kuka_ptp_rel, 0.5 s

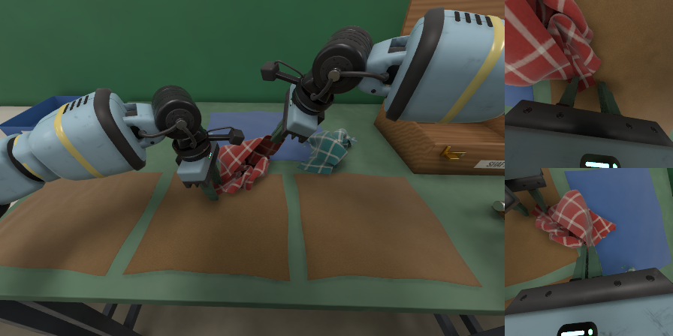R joints 141 28 -100 91 -85 60 -21, 623 -56 967, 37 35 -86, 93 -15 34, 2. L joints 117 29 -80 95 -94 86 -31, 556 89 866, 9 -18 -98, -99 10 -10, 36. Torso joints 322. Base. Head 0 42. Camera 224 0 1229, 74 0 -67, 0 -100 0

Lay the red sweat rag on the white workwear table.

R: PTP_REL {A1 -0.02, A2 -0.03, A3 0.00, A4 -0.07, A5 0.02, A6 0.01, A7 -0.04}
R: GRIP(3.4)
L: PTP_REL {A1 0.12, A2 -0.77, A3 0.03, A4 -2.03, A5 0.30, A6 0.26, A7 -1.26}
L: GRIP(25.7)
